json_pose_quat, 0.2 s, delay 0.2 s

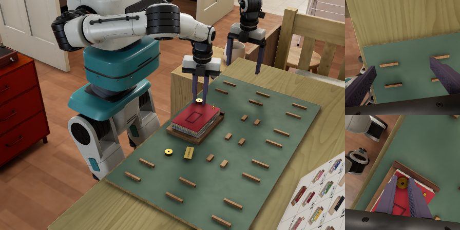R 325 75 73, 0 0 -100, 92 39 0, 23. L 374 343 106, 0 0 -100, 100 -1 0, 117. Base. Camera 863 -970 844, -43 69 -58, 84 54 1
{"right": {"position": [0.325, 0.075, 0.073], "rotation": [0.001, -0.554, -0.833, 0.000], "gripper": 0.023}, "left": {"position": [0.374, 0.343, 0.106], "rotation": [0.002, -0.712, -0.703, -0.001], "gripper": 0.117}, "base": [0.000, 0.000, 0.000]}

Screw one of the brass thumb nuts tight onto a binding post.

{"right": {"position": [0.325, 0.075, 0.070], "rotation": [0.001, -0.554, -0.832, 0.000], "gripper": 0.038}, "left": {"position": [0.374, 0.343, 0.105]}}
